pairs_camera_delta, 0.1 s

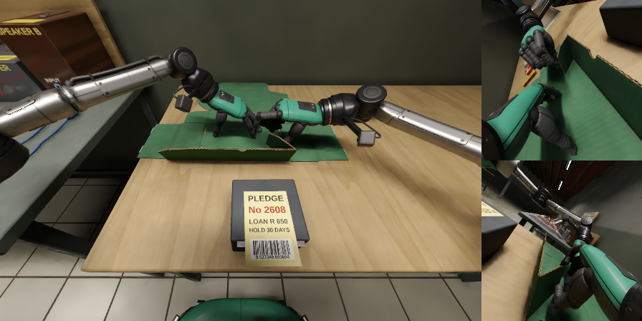R 64 -58 417, -58 48 66, -81 -44 -38, 29, tips 16 17 107, 16 77 108, 6 43 74, -10 40 66, -21 39 59. L -18 -79 487, 3 59 81, -100 2 2, 96, tips 11 13 122, 21 -103 125, 3 -104 124, -12 -104 122, -28 -102 103. Base. Head 0 30. Camera 332, 0 -65 -76

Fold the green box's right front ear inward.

R: position x=-13 y=+15 z=+3 rotation rx=-0.1 ry=+0.0 rz=+0.1 thumb thumb_x=+0 thumb_y=-1 thumb_z=+0 index index_x=+0 index_y=+0 index_z=+0 middle middle_x=+0 middle_y=+0 middle_z=+0 ring ring_x=+0 ring_y=+0 ring_z=+0 little little_x=+0 little_y=+0 little_z=+0 | L: position x=-2 y=+15 z=+16 rotation rx=-1.3 ry=-0.5 rz=+0.9 grip=-10 thumb thumb_x=+4 thumb_y=-4 thumb_z=+1 index index_x=+1 index_y=+0 index_z=+0 middle middle_x=+1 middle_y=+1 middle_z=+2 ring ring_x=+0 ring_y=+0 ring_z=+0
